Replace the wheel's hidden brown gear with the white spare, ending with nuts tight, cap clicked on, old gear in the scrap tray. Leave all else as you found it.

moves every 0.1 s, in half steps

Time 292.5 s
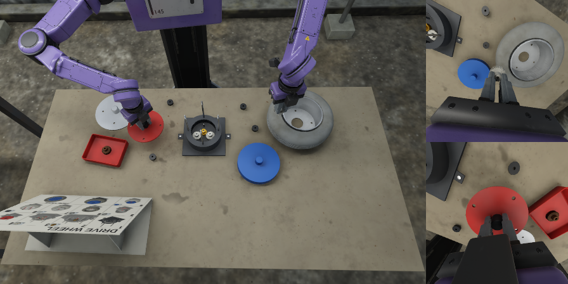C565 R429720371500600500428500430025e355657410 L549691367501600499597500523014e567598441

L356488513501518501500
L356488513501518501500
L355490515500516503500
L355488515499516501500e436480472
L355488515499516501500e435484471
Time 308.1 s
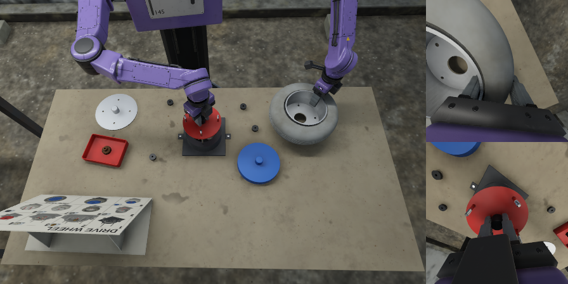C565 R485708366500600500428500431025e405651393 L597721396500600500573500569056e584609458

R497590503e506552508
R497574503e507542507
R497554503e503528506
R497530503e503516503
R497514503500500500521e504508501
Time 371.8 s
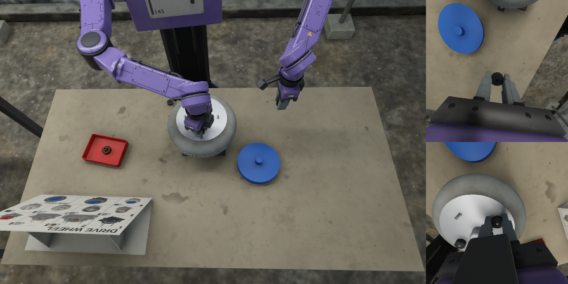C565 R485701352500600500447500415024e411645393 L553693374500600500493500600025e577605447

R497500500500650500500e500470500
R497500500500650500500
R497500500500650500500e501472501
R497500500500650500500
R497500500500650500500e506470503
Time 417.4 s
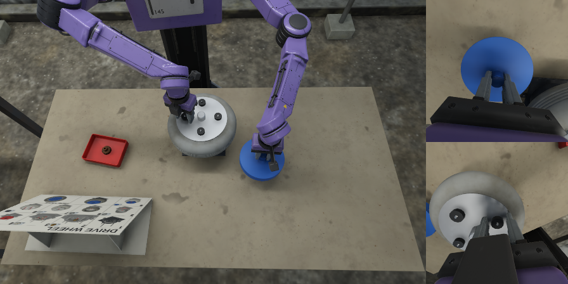C565 R470701367500600500405500530040e399613399 L538715335500600500401500512026e560654416

R499498501499352501500e472554480 L519380490
R499498501499352501500 L522368490
R500500500500352500500e477554484 L523368489
R500500500500352500500 L521376489
R500500500500350500500e481552488 L517400491
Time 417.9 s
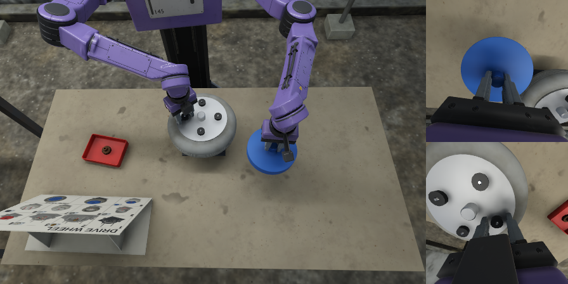C565 R470701367500600500425500433040e394624395 L542690333500600500401500511026e560643415

R500500500500350500500 L511428494
R500500500500350500500e487554491 L507460498
R500500500500352500500 L504480498
R500500500500352500500e488546495
R500500500500350500500e490546496
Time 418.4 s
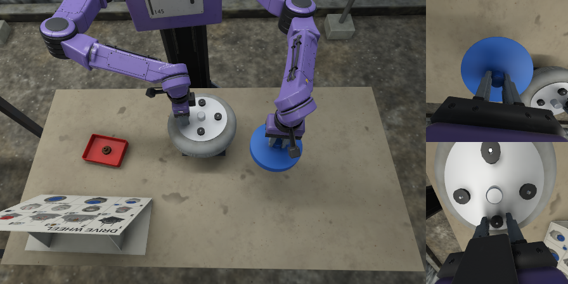C565 R470700367500600500520500402040e392633394 L544683333500600501401500512026e558638415

R499502501500350500500
R499500501499350501500e494548497
R500500500499352501500 Le504506501
R500500500500352500500
R500502500500352500500e496544502
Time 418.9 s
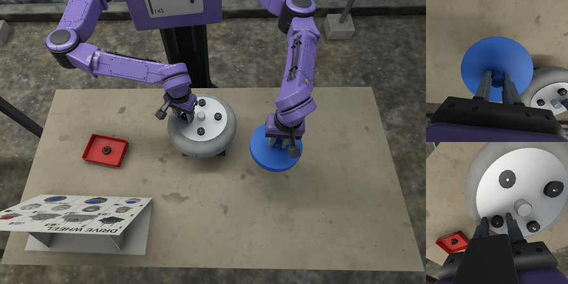C565 R470701367500600500591500458040e391642393 L544683333500600500401500512026e558638414

R500500500500350500500
R500500500500350500500e500544503
R500498500500350500500
R499500501500350500500e502544504
R500500500500350500500
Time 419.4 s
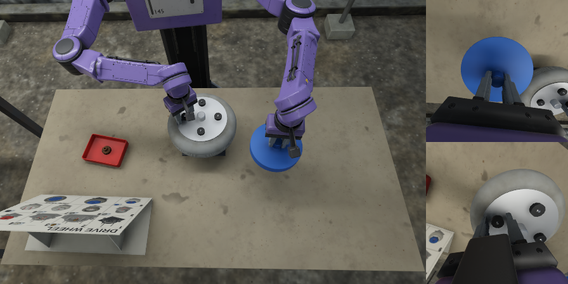C565 R470701367500600500575500566040e391650394 L544683333500600501401500512026e558639414

R500500500500350500500e505548507
R500500500500366500460
R500500500500444500500
R499500499500534500500e499492499
R499500499500606500500
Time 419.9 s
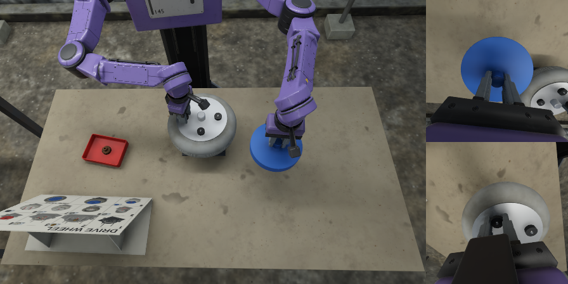C565 R470701367500600500536500593026e392656394 L544683333500600500401500512026e558639414

R499500499500638500500e493468496
R499500499500650500500
R499500499500652500500e496460496
R499500499500652500500
R499500499500652500500e500458497
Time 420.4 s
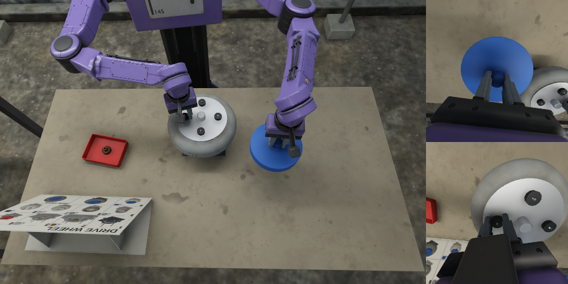C565 R470701367500600500596500528026e391648393 L544683333500600501401500512026e558639414

R499500499500652500500
R499500499500650500500e500456500
R499500499500650500500e503458500
R499500499500650500500
R499500499500650500500e503454503
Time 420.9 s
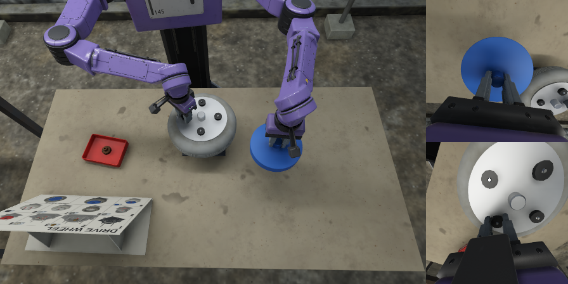C565 R470701367500600500572500431026e391639393 L544683333500600501401500512026e558639414

R499500499500650500500e506456503
R499500499500650500500
R499500499500650500500e509454505
R499500499500650500500e510454507
R499500499500650500500
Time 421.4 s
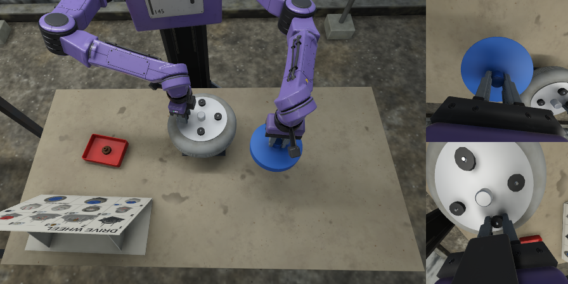C565 R470701367500600500477500403026e392630394 L544683333500600501401500512026e558639414

R499500499500650500500e516452509
R499500499500650500500e518452510
R499500499500650500500
R499500499500650500500e521452513
R499500499500650500500
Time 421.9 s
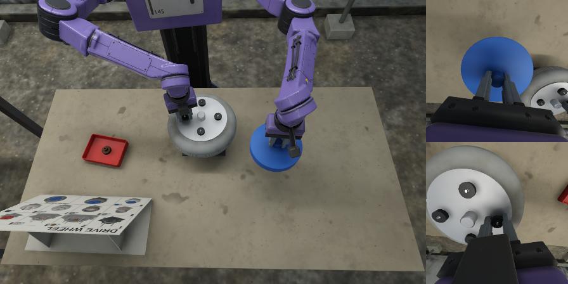C565 R470701367500600500402500482026e396620396 L544683333500600500401500512026e558639414

R499500499500650500500e523454516
R499500499500650500500
R499500499500642500500e528456520
R499500499500604500500
R499500499500558500500
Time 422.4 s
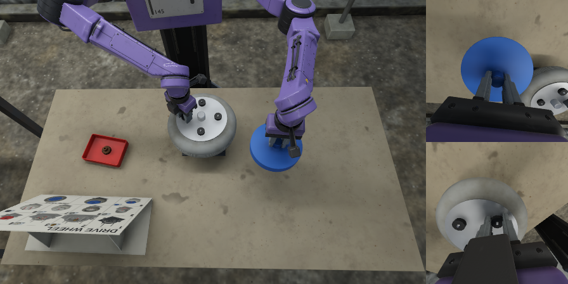C565 R470701367500600500426500568026e401611400 L544683333500600501401500512026e558639414

hold
R499500499500506500500
hold
hold
R499500499500452500515
